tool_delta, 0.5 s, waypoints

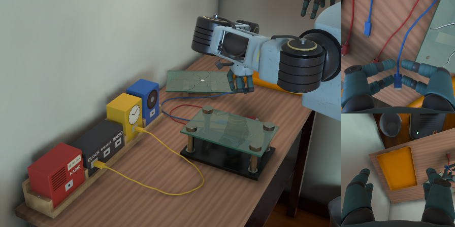R 510 521 1535, 0 100 0, -70 0 -71, 112, tips 19 -66 131, 19 66 131, -19 66 131, -19 -66 131. L 235 756 1360, -2 100 -1, -19 0 98, 8, tips 19 12 109, 19 -12 109, -19 -14 110, -19 14 110. Base. Camera 1599, 0 52 85, 100 -1 0

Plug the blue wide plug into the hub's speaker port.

R500500500 L545510497503500403499t500500500i500500500m500510493r500491494 B500500500
